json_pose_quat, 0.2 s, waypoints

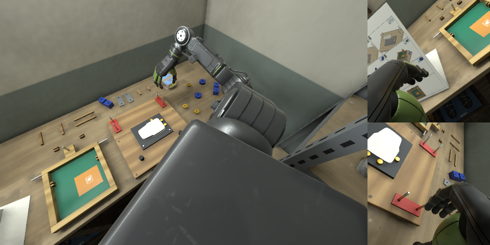R 417 -461 913, 6 -6 -100, 48 88 -2, 56, tips 15 11 125, 21 80 126, 4 82 126, -12 82 122, -27 80 109. L 331 357 969, -1 -1 -100, -91 42 0, 96, tips 15 12 123, 21 -106 124, 4 -106 125, -13 -107 122, -28 -104 102. Base. Head -57 57. Camera 59 -59 1382, 29 -45 -84, -84 -54 0
{"right": {"position": [0.417, -0.461, 0.913], "rotation": [0.036, 0.246, 0.968, -0.020], "gripper": 0.056, "thumb": [0.015, 0.011, 0.125], "index": [0.021, 0.080, 0.126], "middle": [0.004, 0.082, 0.126], "ring": [-0.012, 0.082, 0.122], "little": [-0.027, 0.080, 0.109]}, "left": {"position": [0.331, 0.357, 0.969], "rotation": [0.004, 0.539, -0.843, 0.001], "gripper": 0.096, "thumb": [0.015, 0.012, 0.123], "index": [0.021, -0.106, 0.124], "middle": [0.004, -0.106, 0.125], "ring": [-0.013, -0.107, 0.122], "little": [-0.028, -0.104, 0.102]}, "base": [0.000, 0.000, 0.000], "head": [-0.999, 1.001]}

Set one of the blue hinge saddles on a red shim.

{"right": {"position": [0.340, -0.544, 0.895], "rotation": [0.020, 0.368, 0.929, -0.015], "gripper": 0.046, "thumb": [0.015, 0.016, 0.124], "index": [0.021, 0.074, 0.125], "middle": [0.004, 0.077, 0.126], "ring": [-0.012, 0.077, 0.122]}, "left": {"rotation": [0.003, 0.539, -0.843, 0.000]}, "head": [-0.999, 0.999]}
